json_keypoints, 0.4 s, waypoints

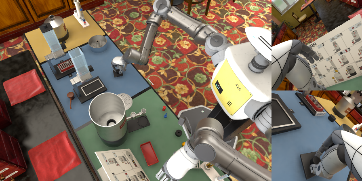R 606 -446 31, 0 0 -100, 68 -73 0, 7, tips 16 36 134, 16 70 135, 7 47 76, -11 44 67. L 562 278 334, 0 0 -100, -89 -45 0, 72, tips 11 -7 134, 25 -95 135, 7 -95 135, -11 -43 71. Base. Camera 715 363 1076, -15 -51 -85, -96 28 0
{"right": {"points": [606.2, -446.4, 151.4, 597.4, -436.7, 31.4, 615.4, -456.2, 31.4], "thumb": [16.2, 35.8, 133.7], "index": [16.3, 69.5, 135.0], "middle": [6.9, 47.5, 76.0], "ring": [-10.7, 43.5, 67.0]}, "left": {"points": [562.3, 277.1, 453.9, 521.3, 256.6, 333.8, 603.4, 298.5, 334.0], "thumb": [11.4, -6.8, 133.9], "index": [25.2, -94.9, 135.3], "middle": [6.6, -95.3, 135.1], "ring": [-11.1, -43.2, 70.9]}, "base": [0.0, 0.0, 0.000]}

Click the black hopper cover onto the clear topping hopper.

{"right": {"points": [606.2, -446.4, 155.3, 599.6, -439.1, 35.3, 613.2, -453.8, 35.3], "thumb": [17.1, 51.5, 128.0], "index": [18.4, 53.8, 130.5], "middle": [6.9, 47.5, 71.8], "ring": [-10.7, 44.6, 62.9]}, "left": {"points": [562.2, 277.0, 454.0, 521.3, 256.5, 333.9, 603.3, 298.4, 334.1], "thumb": [11.3, -7.1, 133.9], "index": [25.2, -95.1, 135.3], "middle": [6.6, -95.5, 135.1], "ring": [-11.1, -43.3, 70.5]}}
